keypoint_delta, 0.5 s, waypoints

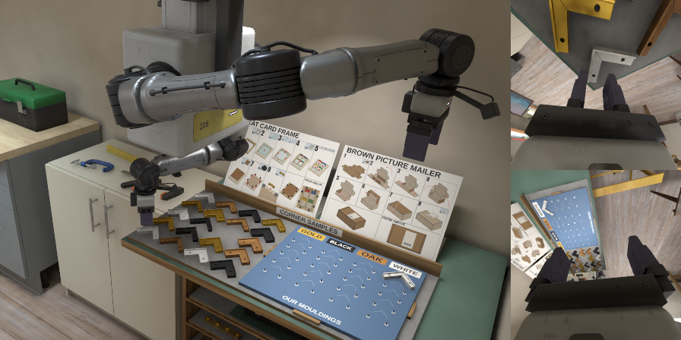R 338 313 816, 0 100 0, -53 0 -85, 94. L -305 834 1324, 0 100 0, 22 0 -97, 28. Base. Camera 902, 3 43 90, 100 -7 0

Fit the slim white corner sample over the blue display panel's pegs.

R500500500 L492510502499500500499500500
